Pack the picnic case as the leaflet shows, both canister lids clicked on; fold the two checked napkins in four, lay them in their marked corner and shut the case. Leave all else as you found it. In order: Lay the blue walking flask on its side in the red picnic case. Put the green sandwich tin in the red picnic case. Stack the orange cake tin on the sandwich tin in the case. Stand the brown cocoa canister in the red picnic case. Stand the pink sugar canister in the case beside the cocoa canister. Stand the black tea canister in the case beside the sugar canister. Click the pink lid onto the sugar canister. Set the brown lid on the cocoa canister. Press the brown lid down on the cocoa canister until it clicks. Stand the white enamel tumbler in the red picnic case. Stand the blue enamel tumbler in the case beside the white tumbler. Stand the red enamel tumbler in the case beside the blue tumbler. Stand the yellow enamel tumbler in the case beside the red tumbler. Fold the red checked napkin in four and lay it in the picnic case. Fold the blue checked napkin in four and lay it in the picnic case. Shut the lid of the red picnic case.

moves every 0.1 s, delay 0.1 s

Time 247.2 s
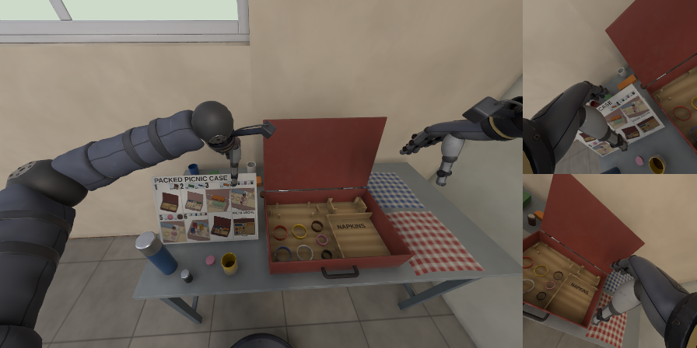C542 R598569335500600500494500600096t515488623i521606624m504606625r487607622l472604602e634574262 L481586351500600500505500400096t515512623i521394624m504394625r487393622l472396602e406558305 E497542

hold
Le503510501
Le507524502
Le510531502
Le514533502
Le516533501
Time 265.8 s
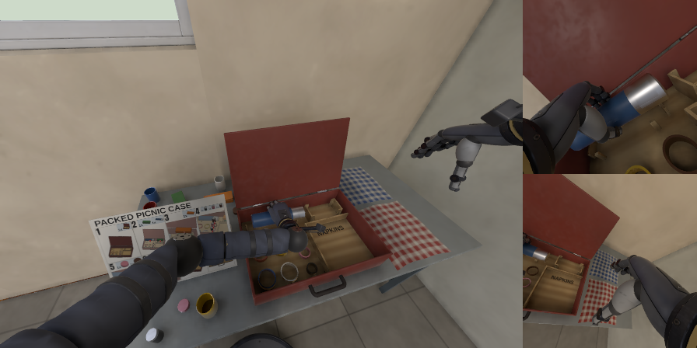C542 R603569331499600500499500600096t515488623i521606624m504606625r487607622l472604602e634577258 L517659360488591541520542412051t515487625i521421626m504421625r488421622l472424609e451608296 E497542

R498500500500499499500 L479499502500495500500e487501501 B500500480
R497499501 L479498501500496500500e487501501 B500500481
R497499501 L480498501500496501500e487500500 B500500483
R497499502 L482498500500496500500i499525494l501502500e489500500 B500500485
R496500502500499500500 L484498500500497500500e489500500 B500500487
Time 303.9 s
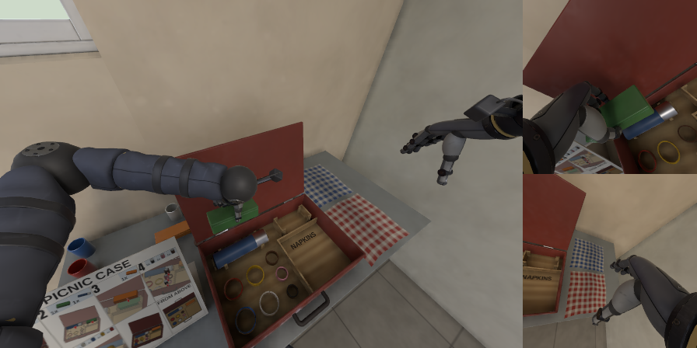C542 R598568334500600500495500600096t515488623i521606624m504606625r487607622l472604602e633574262 L483615334497600495552498415033t514487624i515422625m506455562r490457556l478458551e422553311 E497542

L542519515506487500500e554519510
L541518514506488500500e554517506
L533513512505490501500e544514502
L523509508503493501500e528517499
L511503504e513510499
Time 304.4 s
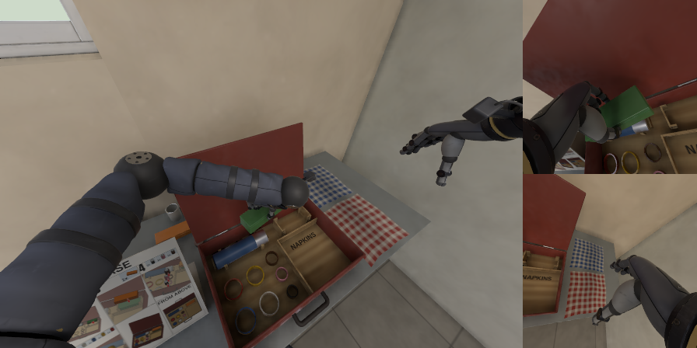C542 R598569334500600500494500600096t515488623i521606624m504606625r487607622l472604602e633575262 L502624341495600504569506428033t514487624i515422625m506455562r490457556l478458551e444561314 E497542

hold
hold
hold
B500500499
Lt503477496 B500500490
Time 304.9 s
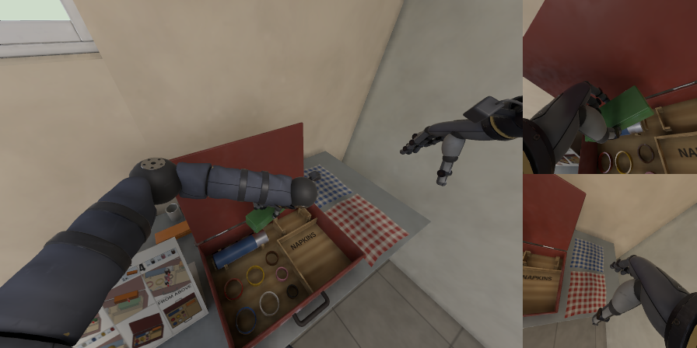C542 R598568334500600500494500600096t515488623i521606624m504606625r487607622l472604602e633575262 L505625342495600505571507430033t513487624i515422625m506455562r490457556l478458551e448564314 E497542

B500500473
R501499498 L501499499 B500500455
B500500443
B500500438
L502499499 B500500441
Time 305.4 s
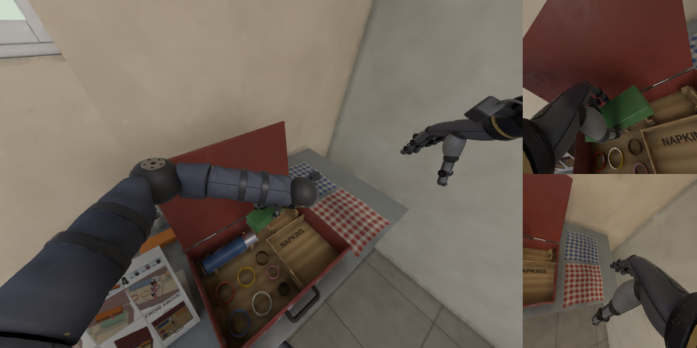C542 R599568334500600500495500600096t515488623i521606624m504606625r487607622l472604602e634575259 L505625342495600505570507429033t515487624i515422625m506455562r490457556l478458551e450564315 E497542

B500500451
B500500467
L497499500 B500500485
R497500501 L496499500
hold
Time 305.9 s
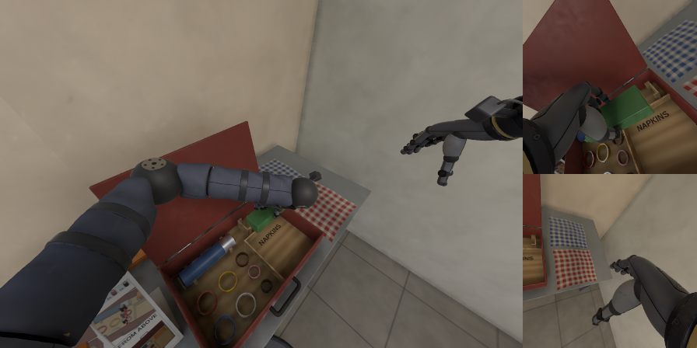C542 R598568334500600500494500600096t515488623i521606624m504606625r487607622l472604602e633575262 L505625342494600505571507429033t515487624i515422625m506455562r490457556l478458551e447564314 E497542

hold
hold
hold
hold
hold
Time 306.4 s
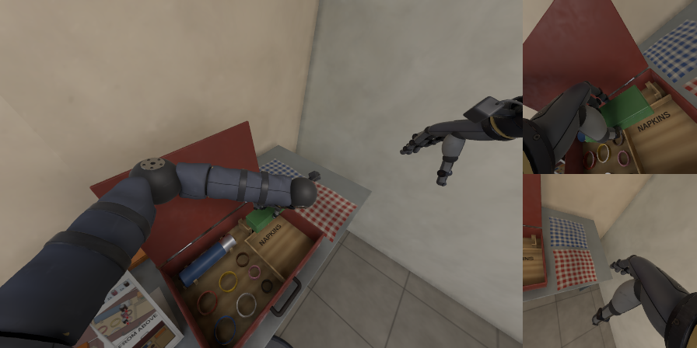C542 R598569334500600500494500600096t515488623i521606624m504606625r487607622l472604602e633575262 L505625342495600505571507429033t515487624i515422625m506455562r490457556l478458551e447564314 E497542

hold
L496506508
L493514517
L490522526
L488527532500499499500
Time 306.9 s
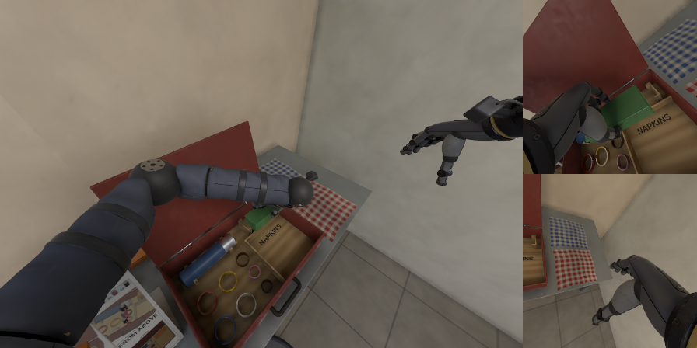C542 R598569334500600500494500600096t515488623i521606624m504606625r487607622l472604602e633575262 L503629347495600505571507429033t515487624i515422625m506455562r490457556l478458551e446567314 E497542

L486529535
L486529533e501513498
L489526528e505514498
L492524521e504521496
L494523514e502526494
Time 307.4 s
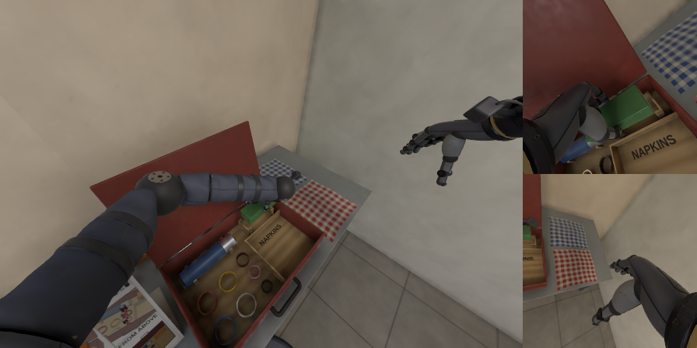C542 R598569334500600500494500600096t515488623i521606624m504606625r487607622l472604602e633575262 L497643363495600504571506430033t515487624i515422625m506455562r490457556l478458551e447573312 E497542

L495522509501499500500e502525493
L496521506e502523492
L498519503e502521492
L498515501e502516494
L499510500e500511495
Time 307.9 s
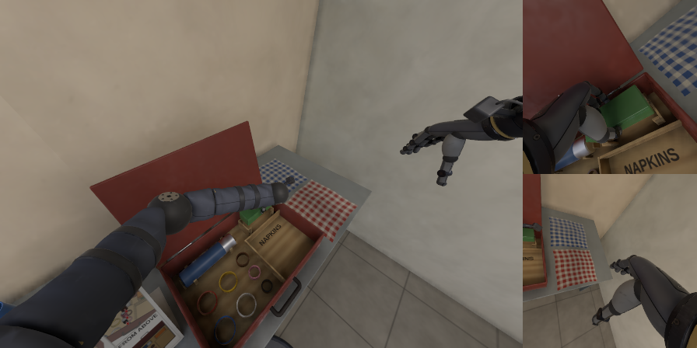C542 R598569334500600500494500600096t515488623i521606624m504606625r487607622l472604602e633575262 L495656368495600504572507431033t515487624i515422625m506455562r490457556l478458551e449587308 E497542

L499504500
L500501500
hold
hold
hold
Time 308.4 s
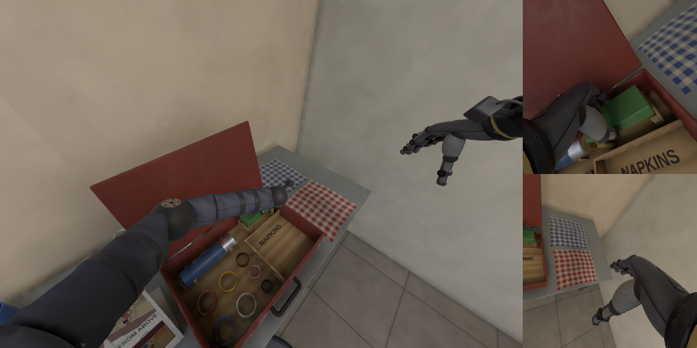C542 R598569334500600500494500600096t515488623i521606624m504606625r487607622l472604602e633575262 L494659368495600505572507431033t515487624i515422625m506455562r490457556l478458551e449589307 E497542

L500501499
L500503499e499506497
L500504500e500509495
L499504500e500508496
L500504500
L500504499
